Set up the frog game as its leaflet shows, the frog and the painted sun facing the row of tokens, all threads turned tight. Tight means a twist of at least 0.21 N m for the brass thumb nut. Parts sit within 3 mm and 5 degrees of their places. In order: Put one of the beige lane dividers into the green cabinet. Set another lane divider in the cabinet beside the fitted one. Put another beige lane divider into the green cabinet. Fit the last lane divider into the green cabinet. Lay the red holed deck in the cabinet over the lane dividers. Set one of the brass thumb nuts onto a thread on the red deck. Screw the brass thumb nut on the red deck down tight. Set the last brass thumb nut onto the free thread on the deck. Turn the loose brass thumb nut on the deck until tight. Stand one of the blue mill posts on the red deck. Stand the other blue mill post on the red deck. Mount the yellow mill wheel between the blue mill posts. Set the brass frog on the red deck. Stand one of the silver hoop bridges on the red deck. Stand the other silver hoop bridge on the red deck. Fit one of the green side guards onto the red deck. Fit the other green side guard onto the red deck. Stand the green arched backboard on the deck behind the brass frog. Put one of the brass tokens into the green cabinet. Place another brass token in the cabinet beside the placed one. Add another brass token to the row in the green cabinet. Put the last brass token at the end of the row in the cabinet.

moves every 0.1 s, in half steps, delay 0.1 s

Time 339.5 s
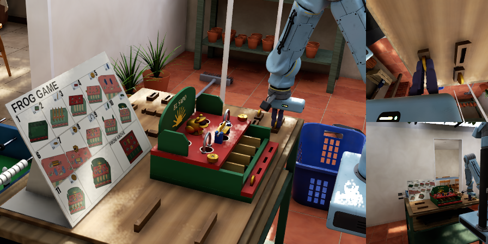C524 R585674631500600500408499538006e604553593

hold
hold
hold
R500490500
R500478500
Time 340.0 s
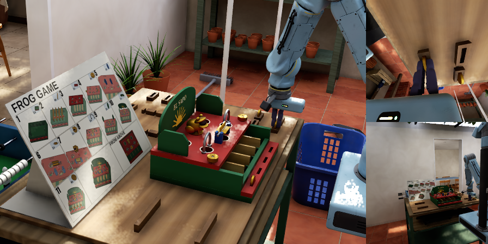C524 R585674631500600500408500538005e604553593

R500466500
R498460498
R493450481
R486444459
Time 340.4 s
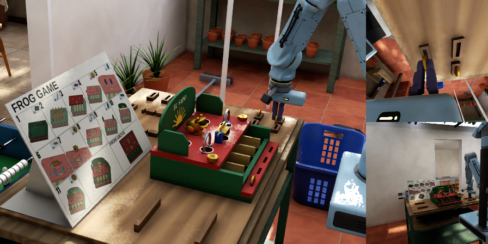C524 R585667631500600500408499538005e608550589

R477450429
R469462406
R465472393
R465480391
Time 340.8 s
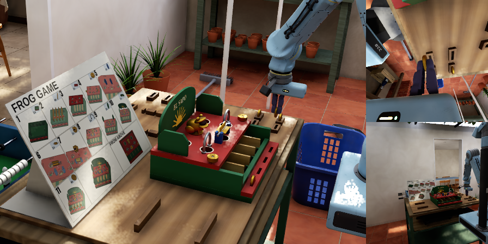C524 R580656616499600500408499539005e619545578

R465486391
R463492391
R462502388
R463510391
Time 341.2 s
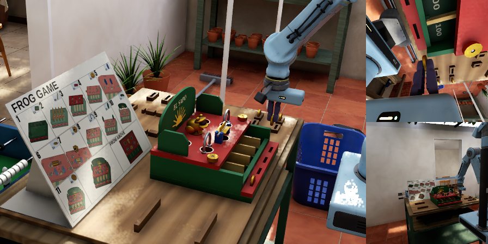C524 R573653592499600500408499539005e624543569

R465516391
R465520395e475518441
R464528397e468524438
R468534410
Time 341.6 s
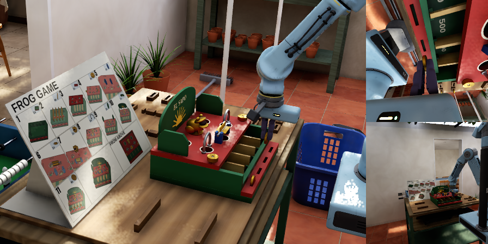C524 R565656568500600500408500539005e620546558

R479534440
R489532468
R496520489
hold
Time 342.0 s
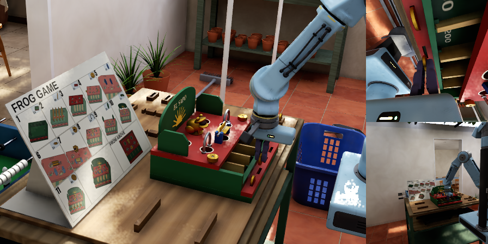C524 R561663554500600500408500538005e613551549

hold
hold
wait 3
R500506498
R500512498
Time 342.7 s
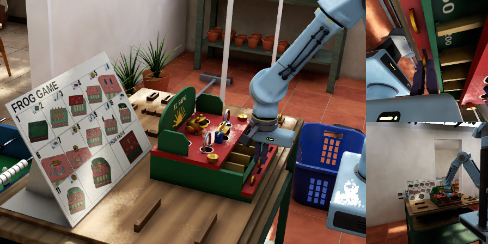C524 R560664554499600500408500539005e613551549

R500512498
R500510500
R500510500
R500512500
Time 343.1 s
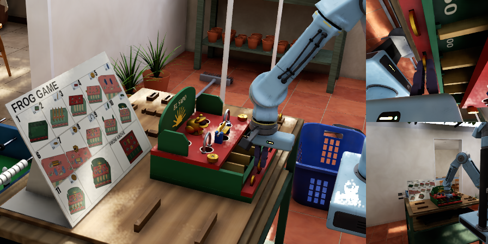C524 R560667553499600500408500538005e611552548

R502514500
R500514502
R500508500
hold
